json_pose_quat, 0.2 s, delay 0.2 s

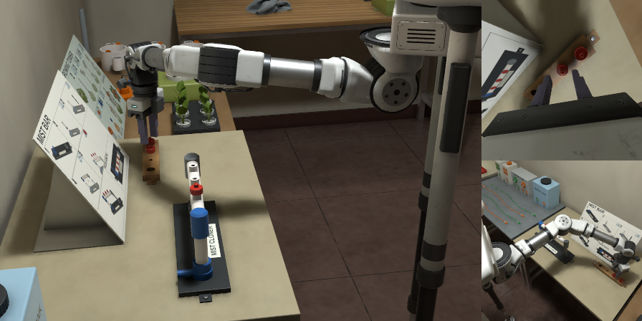R 859 -130 66, 0 0 -100, -17 -99 0, 40. Base. Camera 206 1382 803, 23 -86 -45, -97 -24 -3
{"arm": {"position": [0.859, -0.130, 0.066], "rotation": [0.002, -0.996, 0.085, -0.001], "gripper": 0.040}, "base": [0.000, 0.000, 0.000]}

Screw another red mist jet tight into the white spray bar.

{"arm": {"position": [0.860, -0.131, 0.066], "rotation": [0.000, -0.997, 0.082, -0.001]}}
